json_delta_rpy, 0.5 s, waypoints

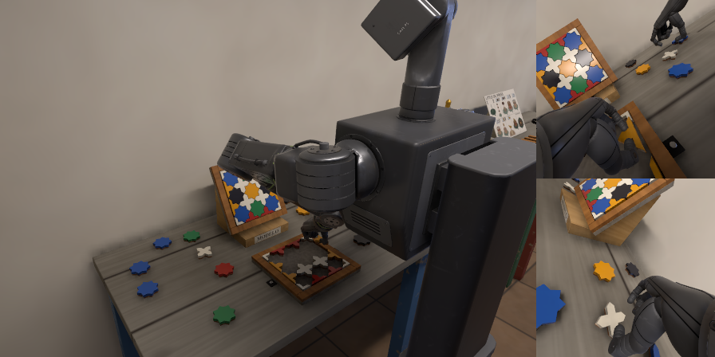R 541 -322 48, 0 0 -100, 82 57 0, 24, tips 14 14 90, 13 65 92, 6 36 62, -8 34 55, -18 32 50. L 353 -80 46, 0 -20 -98, -100 0 0, 7, tips 14 -25 91, 15 -50 93, 6 -38 53, -8 -36 47, -18 -35 43. Base. Camera -315 619 695, 73 -55 -41, -60 -80 0

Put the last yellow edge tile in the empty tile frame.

{"right": {"position": {"x": 1.8, "y": 0.3, "z": -1.2}, "rotation": {"roll": 0.0, "pitch": 0.1, "yaw": 0.0}, "thumb": {"thumb_x": 0.3, "thumb_y": -0.6, "thumb_z": 0.2}, "index": {"index_x": -0.4, "index_y": 0.0, "index_z": -0.1}, "middle": {"middle_x": 0.0, "middle_y": 0.1, "middle_z": -0.5}, "ring": {"ring_x": 0.0, "ring_y": 0.0, "ring_z": -0.4}, "little": {"little_x": 0.2, "little_y": 0.1, "little_z": -0.8}}, "left": {"position": {"x": 2.0, "y": 0.2, "z": -0.7}, "rotation": {"roll": 0.0, "pitch": 0.1, "yaw": 0.0}, "grip": 0.00, "thumb": {"thumb_x": 1.2, "thumb_y": -6.9, "thumb_z": -2.5}, "index": {"index_x": 1.4, "index_y": 7.6, "index_z": -3.9}, "middle": {"middle_x": 0.0, "middle_y": -0.1, "middle_z": 0.0}, "ring": {"ring_x": -0.1, "ring_y": 0.8, "ring_z": 0.6}, "little": {"little_x": 0.3, "little_y": 0.0, "little_z": 0.0}}}
